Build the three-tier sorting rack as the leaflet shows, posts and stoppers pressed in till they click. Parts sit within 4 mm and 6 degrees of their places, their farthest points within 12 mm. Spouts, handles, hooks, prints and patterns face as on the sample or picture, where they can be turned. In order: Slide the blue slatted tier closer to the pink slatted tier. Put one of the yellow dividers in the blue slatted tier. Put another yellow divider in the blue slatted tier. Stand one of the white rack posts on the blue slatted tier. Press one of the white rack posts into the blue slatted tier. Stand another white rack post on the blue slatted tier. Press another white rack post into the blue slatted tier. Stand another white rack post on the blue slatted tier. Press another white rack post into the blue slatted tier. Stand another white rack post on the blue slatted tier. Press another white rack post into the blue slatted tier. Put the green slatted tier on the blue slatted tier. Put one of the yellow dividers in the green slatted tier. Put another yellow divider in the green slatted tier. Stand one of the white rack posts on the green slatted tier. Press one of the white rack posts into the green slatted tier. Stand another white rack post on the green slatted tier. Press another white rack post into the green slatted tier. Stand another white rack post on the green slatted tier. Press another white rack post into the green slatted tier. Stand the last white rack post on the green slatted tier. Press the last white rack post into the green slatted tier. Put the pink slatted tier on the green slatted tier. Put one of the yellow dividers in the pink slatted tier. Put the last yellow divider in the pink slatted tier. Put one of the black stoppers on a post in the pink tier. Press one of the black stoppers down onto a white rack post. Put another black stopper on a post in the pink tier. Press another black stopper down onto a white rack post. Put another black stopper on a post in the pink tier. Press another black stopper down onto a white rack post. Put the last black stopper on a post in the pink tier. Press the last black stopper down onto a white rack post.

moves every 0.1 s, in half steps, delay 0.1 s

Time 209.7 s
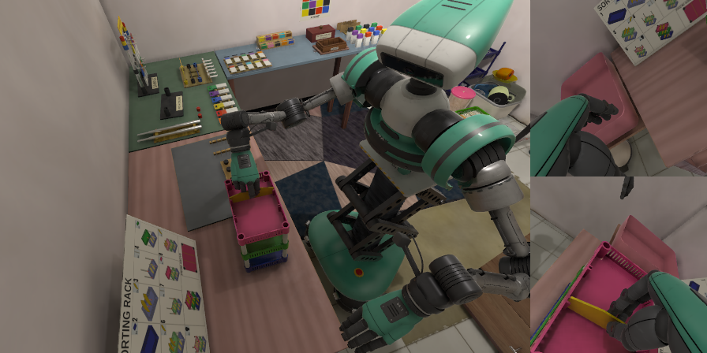C549 R483664378500600496524496403000t516540625i524553626m507554625r489543556l478542551e517653463 L549666288500600500594500534096t515512623i521394624m504394625r487393622l472396602e645658308

hold
R500502500
hold
hold
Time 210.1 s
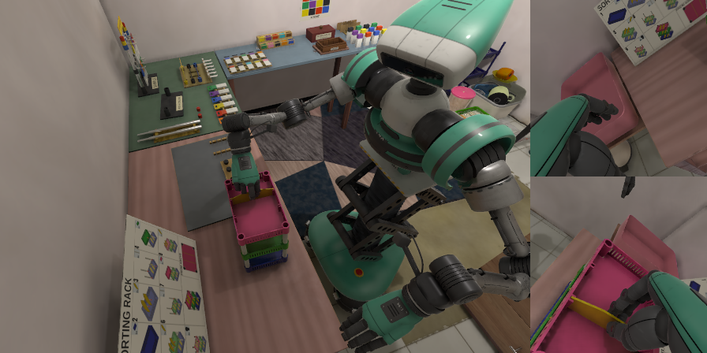C549 R483665378500600496524496403000t516540625i524553626m507554625r489543556l478542551e518654463 L549666288500600500594500534096t515512623i521394624m504394625r487393622l472396602e645658308

Rt502508497i499495498m499496498
R500496500t501503499i500498499m500499499
Rt500499500i500501500m500501500
R502494501t500499500i500501500m500501500
R502484501t500498500i500502500m500502500
